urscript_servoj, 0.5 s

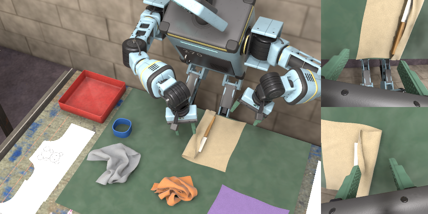R joints 133 -7 -88 56 105 -91 40, 549 105 960, -7 15 -99, 39 -91 -16, 53. L joints 130 72 -76 118 -63 93 -128, 414 288 996, -2 -34 -94, 0 -94 34, 90. Torso joints 331. Base. Camera 1398 460 2158, -58 -31 -75, -44 90 -3
servoj([2.3184, -0.1156, -1.5316, 0.9723, 1.8389, -1.5878, 0.7022]) # right
rq_move(132) # right
servoj([2.2764, 1.2541, -1.3201, 2.0682, -1.0992, 1.6260, -2.2411]) # left
rq_move(47) # left
set_torso([0.331])
set_base([0.000, 0.000, 0.0000])

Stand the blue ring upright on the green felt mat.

servoj([2.3254, -0.0833, -1.5167, 0.9937, 1.8168, -1.6779, 0.3792]) # right
rq_move(118) # right
servoj([2.3001, 1.2561, -1.3369, 2.0467, -1.0948, 1.6384, -2.2598]) # left
set_torso([0.330])
